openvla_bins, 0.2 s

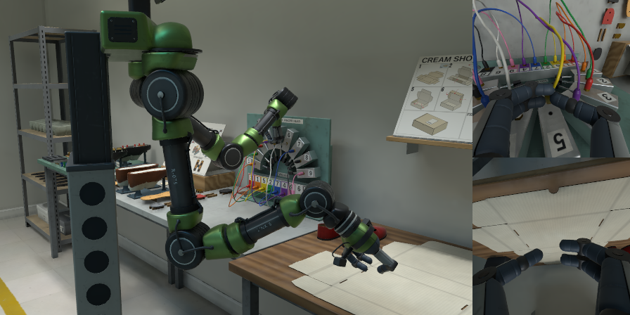R 331 267 1037, 46 74 49, -62 -13 78, 23, tips 0 -20 130, 12 20 130, -12 20 130. L 151 -67 1904, -4 88 47, -55 -41 72, 0, tips 0 7 126, 12 -4 129, -12 -15 132. Base. Camera 564, -1 -99 -17

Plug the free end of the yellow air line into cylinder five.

128 128 128 128 128 128 46 128 128 128 128 128 128 128 128 128 125 124 122 128 128 128 0 128 128 128 128 128 128 128 128 128 128 128 128
